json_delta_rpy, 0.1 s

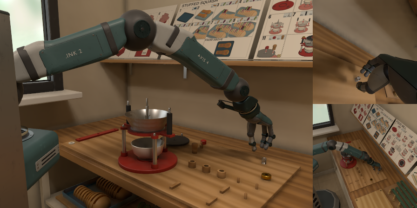R 401 -674 76, 2 -4 -100, 43 -90 4, 26, tips 15 26 124, 24 68 126, 6 67 125. Base. Camera -472 -366 382, 98 4 -18, 4 -100 0

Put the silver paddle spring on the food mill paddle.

{"arm": {"position": {"x": 1.4, "y": -6.2, "z": -5.2}, "grip": 0.27}}
